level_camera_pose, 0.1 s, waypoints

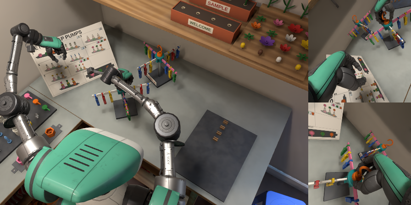R -166 976 796, 0 100 0, 31 0 95, 25, tips 14 26 125, 22 68 126, 4 65 125, -13 60 122, -28 62 109. L -464 890 895, 1 100 0, -91 1 -42, 9, tips 15 -30 124, 15 -65 126, 7 -43 74, -10 -41 66, -22 -39 60. Base. Camera 1181, 0 82 58, 100 0 0
R458744449500600500531500595025t500500500i500500500m500500500r500500500l500500500 L384722474501600500409501458009t500500500i500500500m500500500r500500500l500500500 B500500500

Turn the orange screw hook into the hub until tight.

R458744449500600500464500593038t500494500i500505500m500507500r500512500l500512500 L384722474500600500409500460009i500501500r500500499
